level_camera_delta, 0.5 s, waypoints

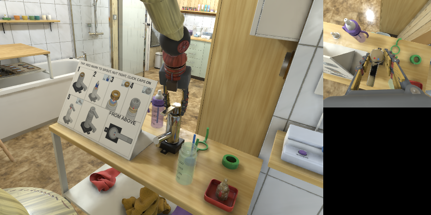R 76 322 688, 13 90 42, 96 0 -29, 45. Camera 503, 3 43 90, 100 -8 0

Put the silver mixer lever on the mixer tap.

R501498501499500500489
